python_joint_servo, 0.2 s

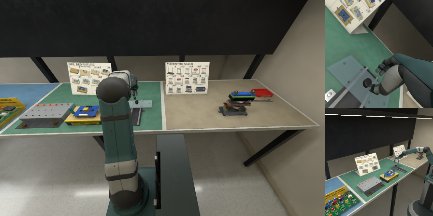R joints 84 30 89 24 0, 143 -640 103, 0 0 -100, 10 -99 0, 41, tips 15 19 125, 21 75 126, 4 75 126. Torso joints 609. Base. Head -92 43. Camera -63 90 648, -2 -73 -68, -100 3 0
arm.servo_j([1.466, 0.525, 1.547, 0.423, 0.001])
arm.gripper.move(0.041)
arm.move_thumb(0.015, 0.019, 0.125)
arm.move_index(0.021, 0.075, 0.126)
arm.move_middle(0.004, 0.075, 0.126)
torso.move(0.609)
base.move(0.000, 0.000, 0.000)
head.move(-1.600, 0.752)

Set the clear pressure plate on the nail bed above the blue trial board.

arm.servo_j([1.464, 0.553, 1.572, 0.369, 0.003])
arm.move_thumb(0.015, 0.018, 0.125)
